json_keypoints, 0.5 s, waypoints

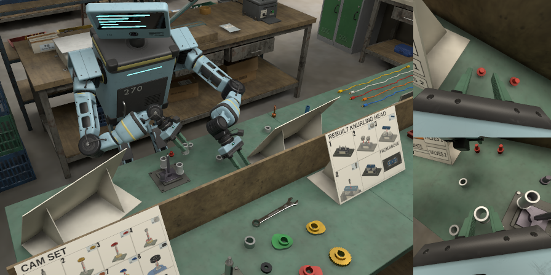R 458 41 87, 51 42 -75, 64 -77 1, 29. L 677 210 62, 65 26 -71, 35 -94 -1, 44. Base. Camera 1640 -552 1130, -69 41 -60, 51 86 0
{"right": {"points": [397.2, -9.7, 176.9, 442.9, 59.3, 86.6, 474.0, 22.0, 87.0]}, "left": {"points": [598.6, 179.1, 147.2, 688.1, 180.0, 61.2, 665.6, 239.6, 62.0]}, "base": [0.0, 0.0, 0.000]}

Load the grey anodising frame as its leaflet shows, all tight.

{"right": {"points": [408.2, -146.2, 286.8, 475.6, -96.3, 200.4, 485.7, -113.6, 200.7]}, "left": {"points": [598.6, 178.9, 147.2, 688.0, 179.8, 61.2, 665.5, 239.5, 61.9]}, "base": [-0.2, 0.0, 0.000]}
